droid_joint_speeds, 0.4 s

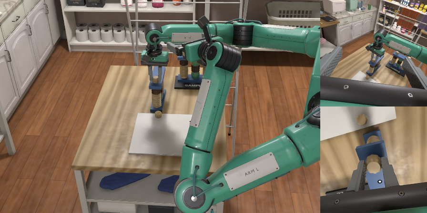R joints 78 21 -71 53 -108 95 -73, 780 -219 165, 0 0 -100, 98 20 0, 28. L joints 63 36 -23 134 -121 77 33, 523 105 536, 71 -67 -20, -68 -73 2, 110. Torso joints 723. Base. Camera 136 1229 1135, 32 -75 -58, -93 -38 -3

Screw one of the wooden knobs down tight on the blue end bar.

[-0.04, -0.01, 0.09, 0.00, -0.07, 0.04, 1.72, 0.83, 0.00, 0.00, 0.00, 0.00, 0.00, 0.00, 0.00, 0.00, 0.000, 0.000, 0.000, 0.000]
